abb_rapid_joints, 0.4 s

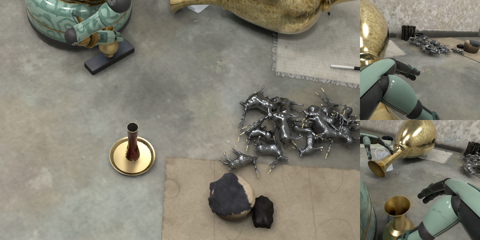R joints 93 32 -38 125 -86 90 23, 185 -221 157, -14 62 -77, 97 22 0, 69, tips 13 -2 105, 18 80 106, 4 80 105. L joints 95 -3 -9 116 -48 83 52, 333 58 150, -6 -78 -62, -99 11 -5, 81, tips 13 10 103, 18 -89 104, 3 -89 105. Torso joints 13. Camera 624 -1493 1631, -7 56 -83, 97 22 7
T_ROB_R: MoveAbsJ [92.7,32.0,-37.5,125.3,-86.5,89.7,23.0], vmax, fine, tool0;
T_ROB_R: g_MoveTo 69.5;
T_ROB_R: Set_thumb [12.6,-1.9,104.7];
T_ROB_R: Set_index [18.1,80.0,105.6];
T_ROB_R: Set_middle [3.7,80.3,105.1];
T_ROB_L: MoveAbsJ [95.1,-2.5,-9.1,116.0,-48.3,83.2,52.2], vmax, fine, tool0;
T_ROB_L: g_MoveTo 80.6;
T_ROB_L: Set_thumb [12.7,10.3,103.3];
T_ROB_L: Set_index [17.8,-89.0,104.3];
T_ROB_L: Set_middle [3.4,-89.4,105.3];
Set_torso [12.5];

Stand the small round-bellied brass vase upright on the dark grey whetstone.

T_ROB_R: MoveAbsJ [101.1,32.7,-53.7,115.2,-96.3,97.4,37.3], vmax, fine, tool0;
T_ROB_R: Set_thumb [12.8,-2.7,104.6];
T_ROB_R: Set_index [18.1,80.2,105.6];
T_ROB_R: Set_middle [3.7,80.4,105.4];
